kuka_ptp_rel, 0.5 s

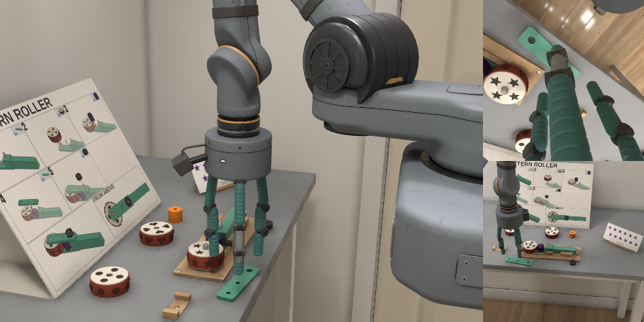R joints 7 26 40 148 0 -8 71, 396 -136 66, 0 1 -100, -98 18 0, 66. Torso joints 821. Camera 150 730 519, 25 -91 -32, -96 -27 1

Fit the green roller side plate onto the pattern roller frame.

PTP_REL {A1 -1.17, A2 1.51, A3 8.25, A4 -1.04, A5 3.45, A6 -8.37, A7 0.42}
